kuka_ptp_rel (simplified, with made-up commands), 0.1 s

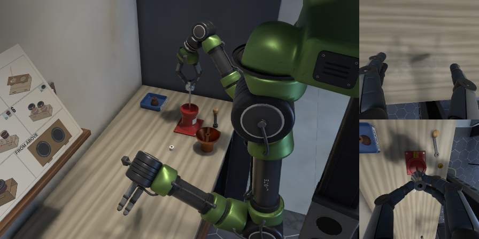R joints 12 20 115 16 -104 159, 552 -300 247, -9 -3 -100, -95 -29 9, 13, tips 0 -16 144, 12 14 146, -12 14 146. L joints 19 -14 133 46 -103 85, 419 243 150, 38 3 -93, 9 -100 1, 126, tips 0 75 145, 12 -74 147, -12 -74 147. Torso joints 705. Base. Camera -71 783 976, 42 -68 -60, -85 -53 1

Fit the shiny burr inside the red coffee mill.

R: PTP_REL {A1 0.03, A2 -1.20, A3 -0.96, A4 -0.09, A5 2.06, A6 -0.63}
R: GRIP(0.0)
